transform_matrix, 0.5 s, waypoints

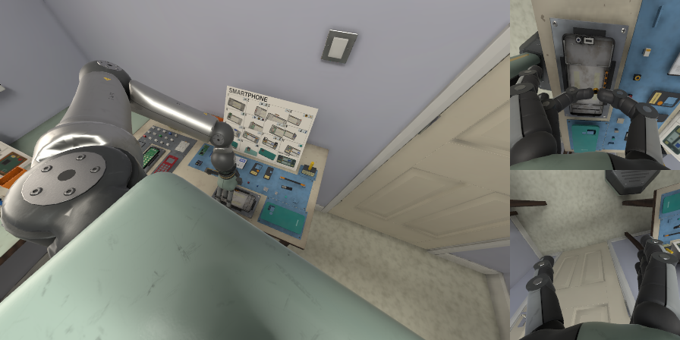R 396 -398 1214, 0 0 -100, 0 100 0, 126, tips 0 -75 145, 23 74 147, 0 74 147, -23 74 147. L 320 291 835, 1 0 -100, 98 18 1, 4, tips 0 12 129, 23 -82 143, 0 -9 131, -23 -82 143. Base. Head 33 58. Camera 111 38 1503, 44 29 -85, 55 -84 0
right matrix: -1.000 0.001 -0.002 0.396 0.001 1.000 0.000 -0.398 0.002 0.000 -1.000 1.214; gripper: 0.126; thumb: 0.000 -0.075 0.145; index: 0.023 0.074 0.147; middle: 0.000 0.074 0.147; ring: -0.023 0.074 0.147
left matrix: -0.182 0.983 0.007 0.320 0.983 0.182 -0.001 0.291 -0.002 0.007 -1.000 0.835; gripper: 0.004; thumb: 0.000 0.012 0.129; index: 0.023 -0.082 0.143; middle: 0.000 -0.009 0.131; ring: -0.023 -0.082 0.143
base: 0.000 0.000 0.000
head: 0.577 1.013

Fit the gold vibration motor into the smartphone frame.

right matrix: -1.000 0.000 -0.002 0.396 0.000 1.000 0.000 -0.399 0.002 0.000 -1.000 1.214
left matrix: -0.183 0.983 0.009 0.292 0.983 0.183 -0.009 0.208 -0.010 0.008 -1.000 0.822; gripper: 0.000; thumb: 0.000 0.008 0.127; middle: 0.000 -0.003 0.128
